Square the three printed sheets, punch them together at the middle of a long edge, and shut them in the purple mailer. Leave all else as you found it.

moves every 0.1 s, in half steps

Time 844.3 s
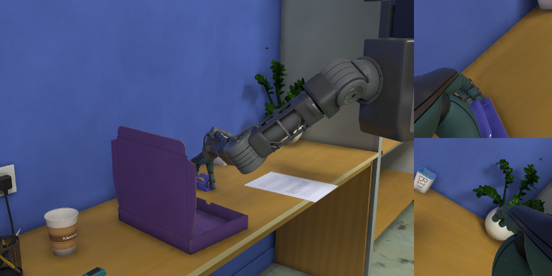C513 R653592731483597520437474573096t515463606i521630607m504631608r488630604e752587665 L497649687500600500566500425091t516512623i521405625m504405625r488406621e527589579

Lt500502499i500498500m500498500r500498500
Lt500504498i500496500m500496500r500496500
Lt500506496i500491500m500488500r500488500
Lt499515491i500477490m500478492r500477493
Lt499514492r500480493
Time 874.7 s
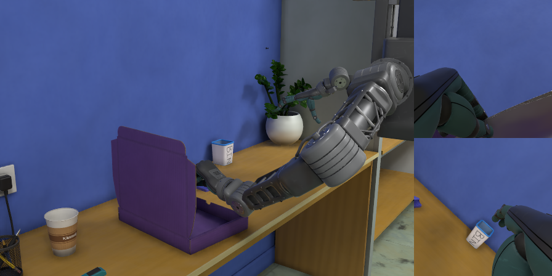C513 R590592719476597510411474537096t515463606i521630607m504631608r488630604e707586703 L491614586440550562535586464000t515460626i516447626m506455563r490457556e562563480

L520546477491500491500
L519546478491500491500
L520546480489500490500
L519548483488500488500
L517548484488500488500
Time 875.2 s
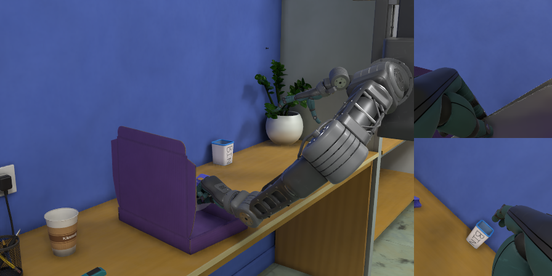C513 R590592719476597510411474537096t515463606i521630607m504631608r488630604e707586703 L496626581445561557543579457000t515460626i516447626m506455563r490457556e562561479

L513550485487500486500
L512550488484500485500
L509546491482500484500
L503538497480500480500
L496532502477498478500
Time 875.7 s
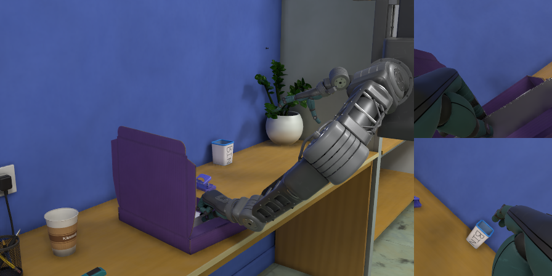C513 R590592719476597510411474537096t515463606i521630607m504631608r488630604e707586703 L498637579453574548551568447000t515460626i516447626m506455563r490457556e563562479

L490526507476498476500
L491522509476500476500
L494512507
L499504503493500494500
hold
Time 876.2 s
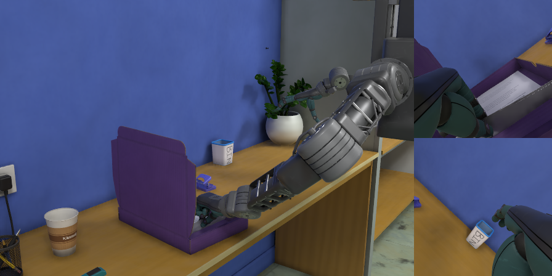C513 R590592719476597510411474537096t515463606i521630607m504631608r488630604e707586703 L497642580465586536560550438000t514460626i516447626m506455563r490457556e560561480

L500500500499500498500
hold
hold
hold
Lt502481493i503518493m500500501r500500501
Lt501493497i501506497m500501505r500501504
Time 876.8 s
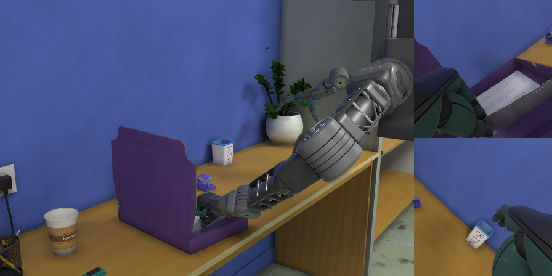C513 R590592719476597510411474537096t515463606i521630607m504631608r488630604e707586703 L497642580465587536561550438000t515460626i518447626m506455563r490457556e560561480

Lt500507498i498492499m500499507r500503507
Lt499512499i496486500m500501509r500501506
Lt500514499i497486499m500501507r500501506
Lt500508500i499492500
Li500498500r500501503
